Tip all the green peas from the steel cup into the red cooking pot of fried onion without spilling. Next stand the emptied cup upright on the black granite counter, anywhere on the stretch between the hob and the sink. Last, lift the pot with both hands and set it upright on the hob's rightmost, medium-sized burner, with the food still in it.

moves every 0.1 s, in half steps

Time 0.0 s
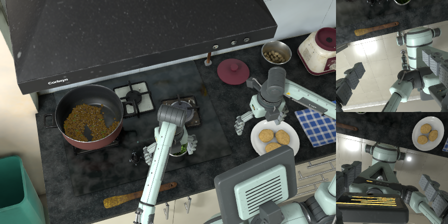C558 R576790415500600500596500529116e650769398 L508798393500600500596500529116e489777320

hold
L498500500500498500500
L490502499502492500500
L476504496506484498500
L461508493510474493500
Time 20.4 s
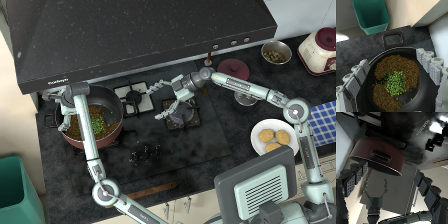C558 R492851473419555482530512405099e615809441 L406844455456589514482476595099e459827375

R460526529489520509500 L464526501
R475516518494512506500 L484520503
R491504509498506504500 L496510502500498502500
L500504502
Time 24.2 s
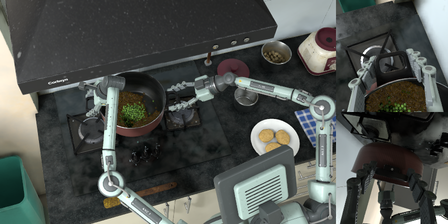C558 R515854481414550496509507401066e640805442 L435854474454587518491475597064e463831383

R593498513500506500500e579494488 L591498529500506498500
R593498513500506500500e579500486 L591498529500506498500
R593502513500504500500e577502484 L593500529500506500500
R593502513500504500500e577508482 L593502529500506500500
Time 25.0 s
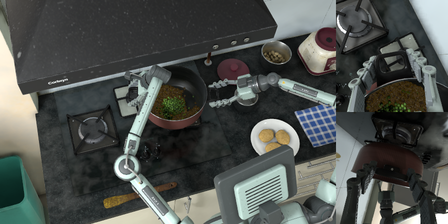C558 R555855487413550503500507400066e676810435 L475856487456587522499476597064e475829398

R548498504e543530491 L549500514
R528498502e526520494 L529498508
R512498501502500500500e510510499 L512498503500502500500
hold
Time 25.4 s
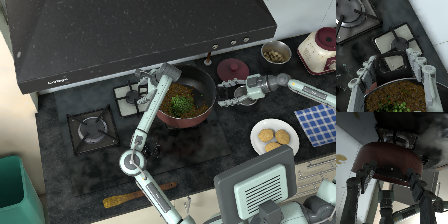C558 R563856488414550505498507400066e682814433 L482856490456587522501476597064e479829401

hold
hold
L502494498
R502494498
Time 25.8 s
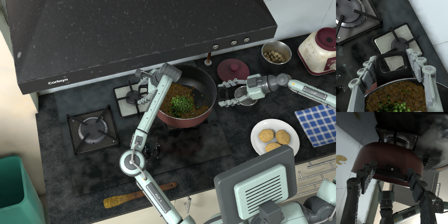C558 R563856488414550505498507400066e682814433 L482856490456587522501476597064e479829401

R502492496 L502492496
L502492496498502500500
R500494498502498502500
hold
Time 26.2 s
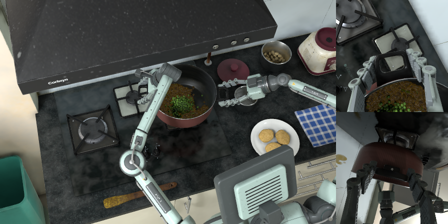C558 R563855488414550505498507400066e682814433 L482856489456587522501476597064e479829401

hold
R500502498 L502500498
R502510498 L502508498
R502518498 L502518498
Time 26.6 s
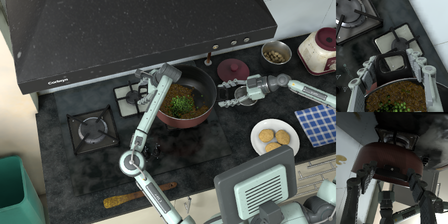C558 R563857488414550505498507400066e682815433 L482857489456587522501476597064e478830400

R500522498 L502522498
R500522498 L502522498
R502518498 L502518498
R502512498 L502510498
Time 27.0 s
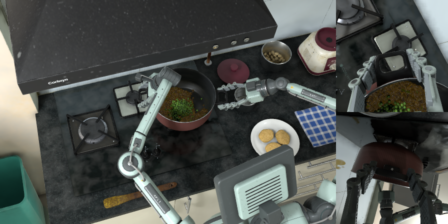C558 R563862488414550505498507400066e683818434 L482863489457587522501476597064e477833400

R500508498500500500533 L502506498500500500535
L502502498
hold
hold
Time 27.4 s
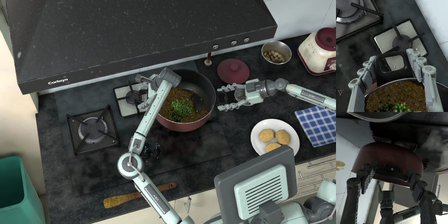C558 R563863488414550505498507400067e683818435 L482864489456587523501475597065e477833400

hold
R500504500
hold
hold
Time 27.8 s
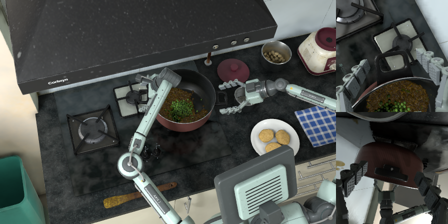C558 R563864488414550505498507400099e683818435 L482864489457587522501476597099e477833400

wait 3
L500502500
R502502502 L500504502
hold
hold
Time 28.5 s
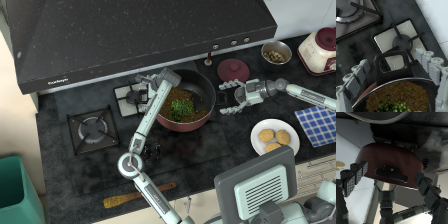C558 R563864488414550505498507400099e683819435 L482864489457587522501476597099e477833400

hold
R506496500500500500510 L492496499500500500512
R514492499500500500517 L480492498500500500517
R528484498 L465484495
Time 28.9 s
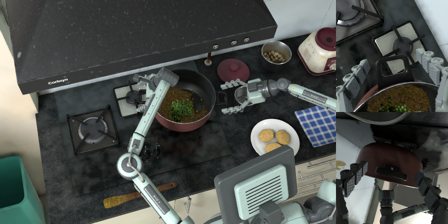C558 R565863488414550505498507400101e684819434 L479863489457587522501476597100e476833400

R540476495 L455478489
R549470488e542510471 L450466476
R552464478e548520468 L453460463
R552462468e551520462 L462458453
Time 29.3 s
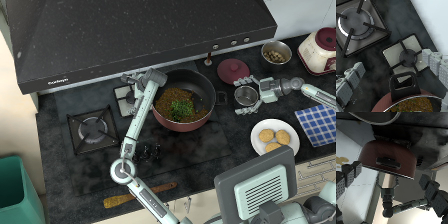C558 R576856484413550505498507400116e693821428 L469856483457587522501476597116e471831394

R551462460 L474460452
R545466456 L485470463
R537472461500498500500e538524467 L492482479
R526482474e525522480 L497494490
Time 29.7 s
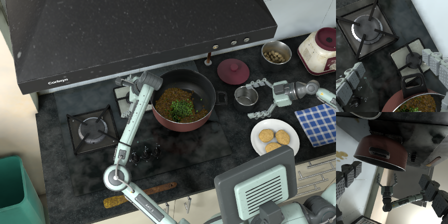C558 R586849476413550505498508400116e703825419 L466850476457587523501475597116e467829388

R515490485e513514489
R506494494e506502494 L500500500
R502498498e500498498
hold
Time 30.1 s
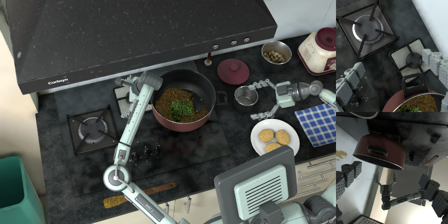C558 R587847474413550505499507400116e705826417 L466850476457587522501476597116e467829388

hold
hold
hold
hold
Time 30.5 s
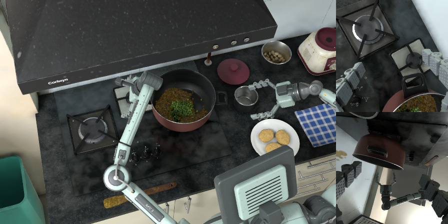C558 R587847474413550505499507400116e705826417 L466850476457587522501476597116e467829388

hold
hold
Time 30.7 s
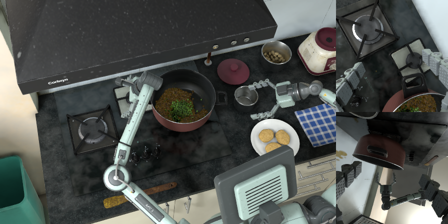C558 R587847474413550505499507400116e705826417 L466850476457587522501476597116e467829388

hold
hold
hold
hold
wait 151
done
